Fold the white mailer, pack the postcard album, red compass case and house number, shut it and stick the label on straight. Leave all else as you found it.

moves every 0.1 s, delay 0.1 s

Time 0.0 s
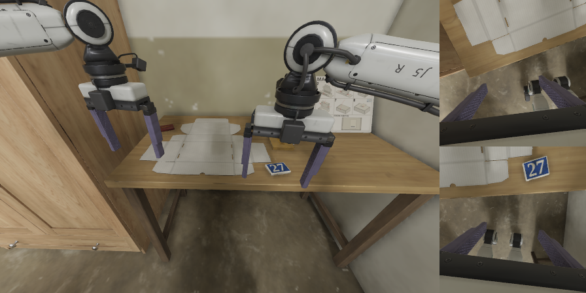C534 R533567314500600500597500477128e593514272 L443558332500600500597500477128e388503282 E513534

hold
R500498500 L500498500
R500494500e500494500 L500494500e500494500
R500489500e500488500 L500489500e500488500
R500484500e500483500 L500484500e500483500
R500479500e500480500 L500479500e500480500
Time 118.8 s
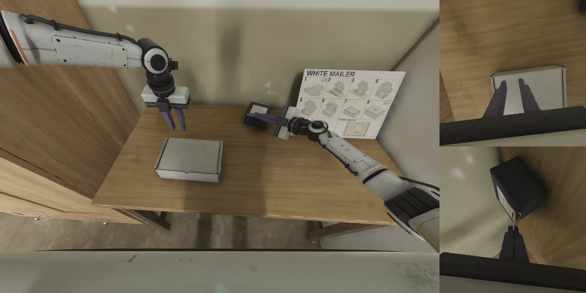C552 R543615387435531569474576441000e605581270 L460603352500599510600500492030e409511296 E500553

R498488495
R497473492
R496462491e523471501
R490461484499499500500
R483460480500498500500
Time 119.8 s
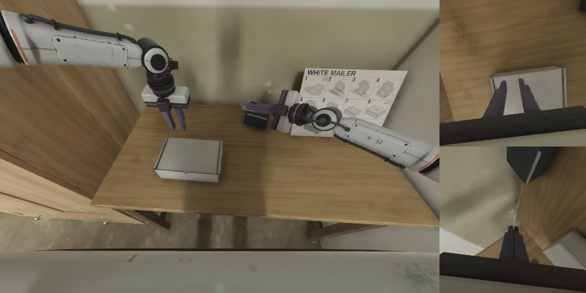C553 R526590369430533564479575437000e620558269 L460603351500600510600500492030e409511295 E500553

R457492465500494500500
R458496466500494500500
R458501466501494500500
R458506466501494501500
R459510467500494501500
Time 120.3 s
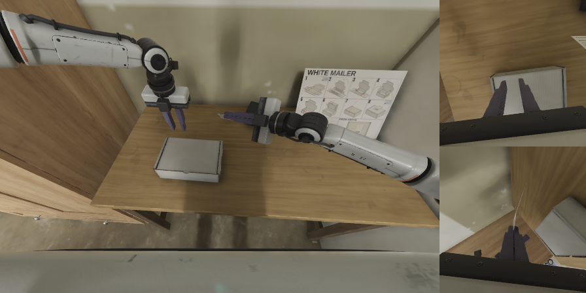C553 R503587351424533556486575436000e615566270 L460603351500600510600501492030e409511295 E500553

R459513467500494500500
R459515467501494500500
R459515467501494500500e476525499
R463514469500495500500e477521500
R477508480500497500500e485513499
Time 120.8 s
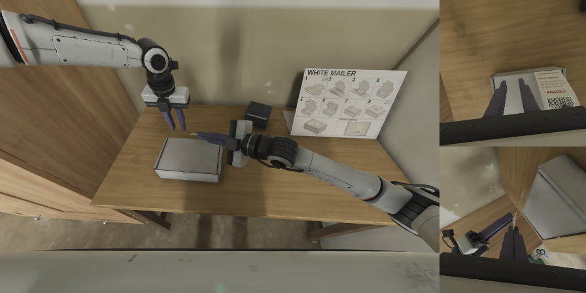C553 R480594333418532548492576436000e603581269 L460603351500600510600501492030e409511295 E500553

Re494504500
hold
hold
hold
hold
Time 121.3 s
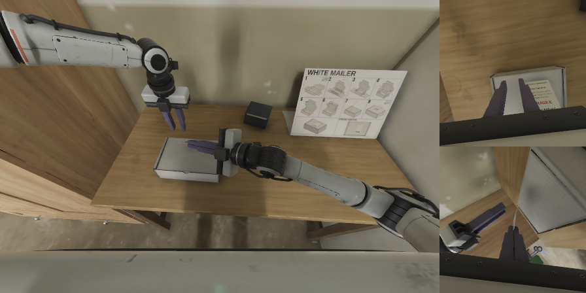C553 R474596327417532546494576435000e599585269 L460603351500600510600501492030e409511295 E500553

R500514498 L513507494
R499526496 L527514488
R499527491e496515483 L534516485500501500500e520501508
R499523488e495518479 L532516485e520501507
R500522489e495517478 L524522486e516507507
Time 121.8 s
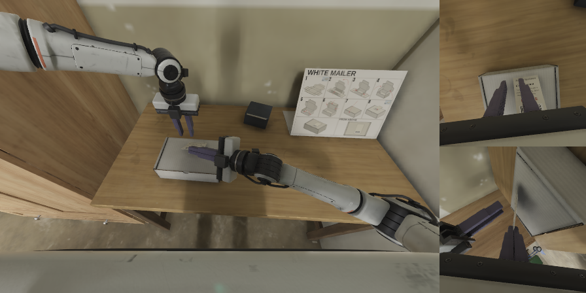C553 R474604325417532545494576435000e598589265 L469608347500600510600501492030e415512297 E500553

R500521492e494514481 L515529489e512512507
R499518495e494512484 L507529494e508513505
R499515497500500499516e494510486 L502524498e504512504
R500509498e496506492 L500513500
Re499502497
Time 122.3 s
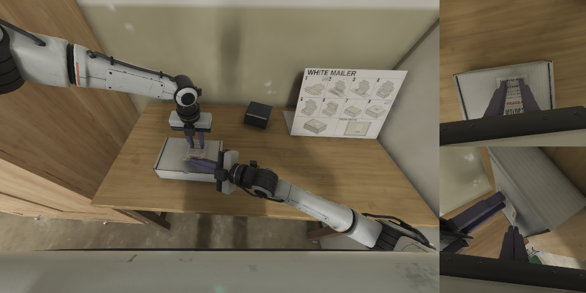C553 R474614322417532546494576436000e596596255 L477620343500600510600501492030e421517301 E500553

R500502499499500500500
hold
hold
hold
hold
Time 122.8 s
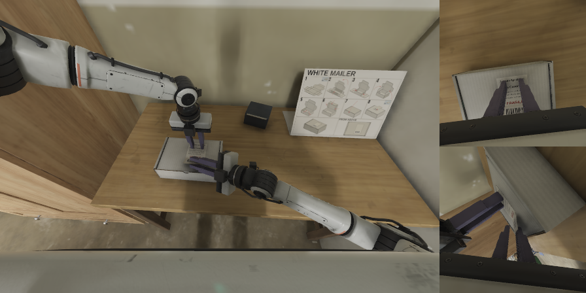C552 R473615321417532546494576436016e595597255 L477620343501600510600500492030e421517301 E500553

hold
hold
hold
R500501502
hold
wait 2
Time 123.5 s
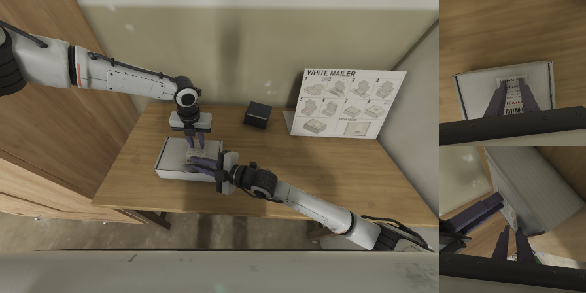C552 R474616322417532545495576436016e595596255 L477620343501600510600500492030e421517301 E500553

R499498490e498507487
R501496479e498511474
R511493476e505508468
R522489478e517499471 L500506500
R530486480e528489477 L499498500
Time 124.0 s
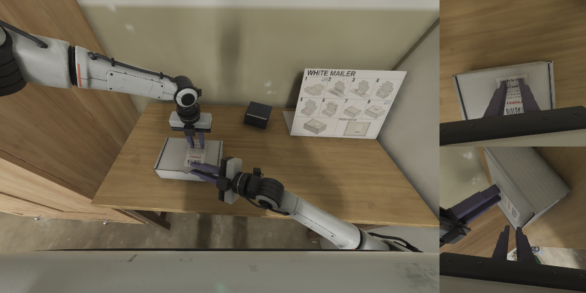C552 R477613313417532545494576436016e596599246 L477620343501600510600500492030e421517301 E500553

R534484481 L499490497
R535483481 L499488482
R532484482 L498494468
R519490489 L497509476
R506497496 L498519492e494515502
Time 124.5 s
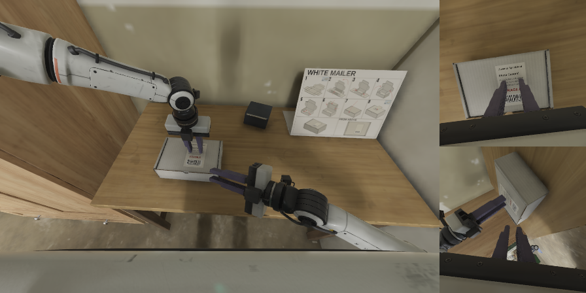C552 R494604303417533545495576435016e613589235 L476617334501599510600500492030e417513299 E500553

L500515499
L500506500
R500501501 L500498500
L500489497
L499488482
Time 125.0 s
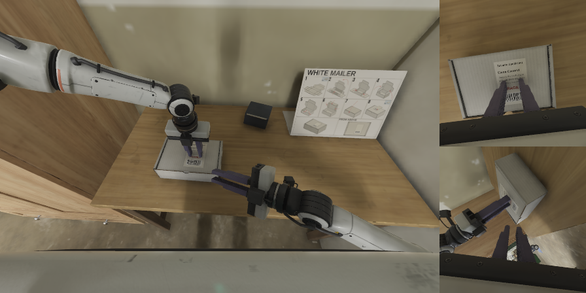C553 R494604302417533545494576435016e615587233 L476620333501600509600500492030e416516299 E500553

L497495468
L497509476
L499518493e503506503
L500515500e504505503
L500507500
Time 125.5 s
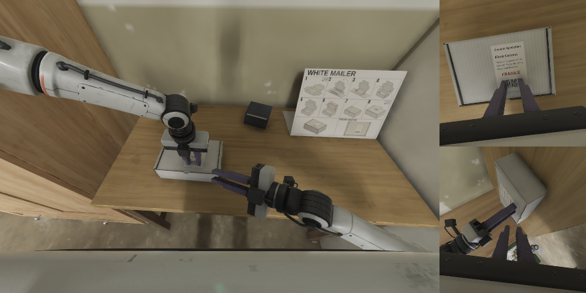C553 R495604303417532545494576436016e615587234 L475621324501600510600500492030e413515298 E500553

hold
hold
R500481501500500500540 L495489501
R501465501500500500540 L488472500500500500540
R500473500500500500540 L478463498
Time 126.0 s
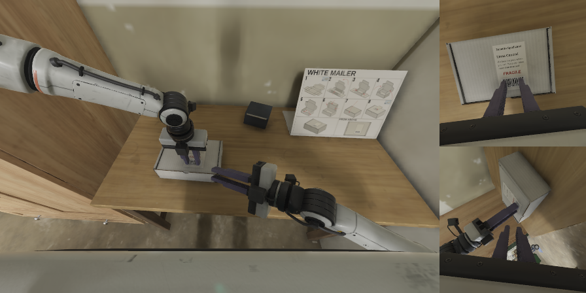C553 R494599302417532545494576436016e615587234 L473617323500600510600500492030e412514297 E500553

R500491499500500500540 L470467494e470482478
R500499500500500500528 L466471493e468485475
R500500501 L465473493e467489473
L465473492e468492471
L467476492e471495472
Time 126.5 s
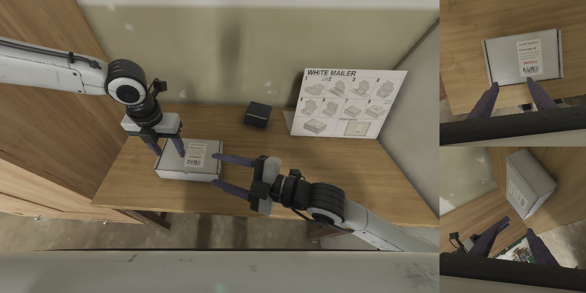C553 R495594303417533545495576435070e615587236 L457600320501599510600500492070e395505284 E500553

L480485495
L493495499
hold
hold
hold
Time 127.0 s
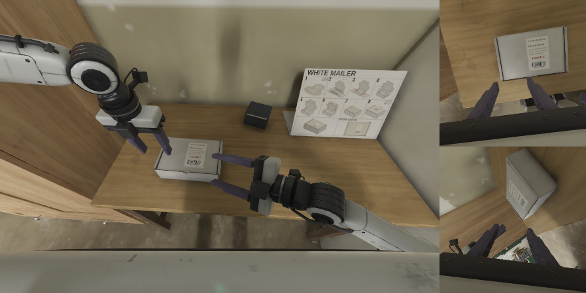C553 R495594302417533545495576435070e615587236 L449595319501600510600500492070e387504276 E500553

hold
R500500499
hold
hold
hold
hold
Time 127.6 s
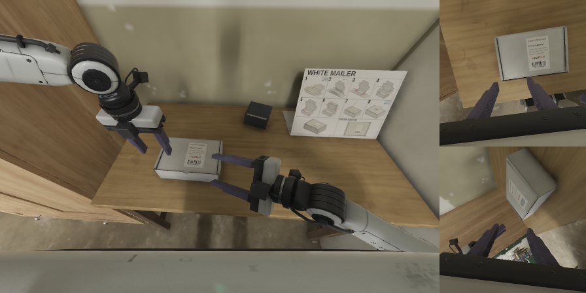C553 R495594302417533545495576435070e615587236 L449595319501600510600500492070e387504277 E500553

hold
hold
hold
hold
hold
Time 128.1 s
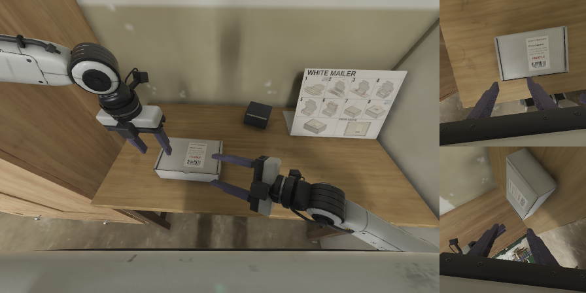C553 R495594302417533545495576435070e615587236 L450595319501600510600500492070e387504277 E500553

done
